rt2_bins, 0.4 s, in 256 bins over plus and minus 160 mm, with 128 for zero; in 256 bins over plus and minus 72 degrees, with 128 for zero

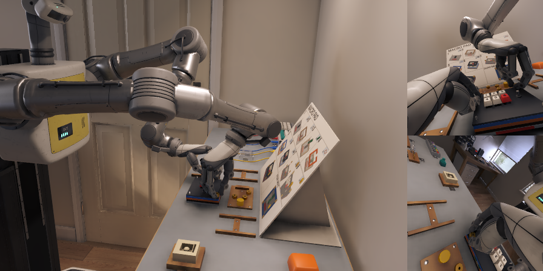R 607 -65 42, 1 0 -100, -80 -59 -1, 7, tips 17 39 134, 26 65 135, 6 59 134, -11 46 60. L 575 48 36, 57 -29 -77, -82 -21 -53, 0, tips 19 -52 129, 25 -62 135, 7 -64 135, -11 -45 64. Base. Camera 707 -917 481, -16 94 -30, 98 17 2

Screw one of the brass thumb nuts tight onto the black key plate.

0 126 128 128 128 128 201 228 128 124 128 128 131 128 128 131 128 128 128 128 128 128 128 128 128 128 255 128 128 128 128 128 128 128 128 128 128 128 128 128 128 128
